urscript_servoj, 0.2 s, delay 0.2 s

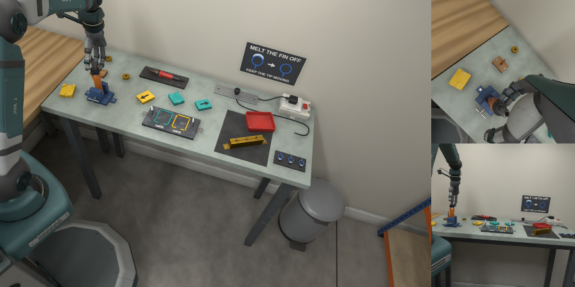R joints -26 26 89 65 0, 491 227 156, -54 -26 -80, 72 35 -60, 59, tips 15 11 124, 24 84 125, 6 84 125. Torso joints 533. Base. Camera 22 -530 860, 55 27 -79, 59 -80 14
servoj([-0.4545, 0.4527, 1.5491, 1.1370, 0.0014])
rq_move(99)
set_thumb([0.015, 0.011, 0.124])
set_index([0.024, 0.084, 0.125])
set_middle([0.006, 0.084, 0.125])
set_torso([0.533])
set_base([0.000, 0.000, 0.0000])

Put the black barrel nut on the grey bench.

servoj([-0.4548, 0.4114, 1.6278, 1.0186, -0.0016])
rq_move(92)
set_thumb([0.015, 0.009, 0.124])
set_index([0.024, 0.086, 0.125])
set_middle([0.006, 0.085, 0.125])
set_base([0.000, 0.000, -0.0003])
